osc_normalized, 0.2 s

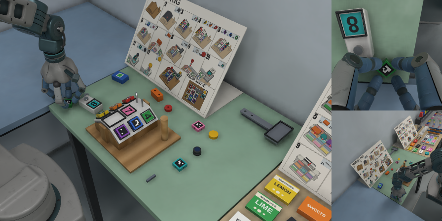R 345 324 27, 0 0 -100, -74 67 0, 31, tips 0 -24 157, 25 0 157, 0 25 157, -25 0 157. Base. Camera 16 -527 747, 49 55 -67, 74 -67 -1

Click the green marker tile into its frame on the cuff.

[0.000, 0.001, 0.018, 0.000, 0.000, 0.000, 0.62, 0.000, 0.000, 0.000, 0.000, 0.000, 0.000, 0.000, 0.000, 0.000, 0.000, 0.000, 0.000, 0.000, 0.000, 0.000]
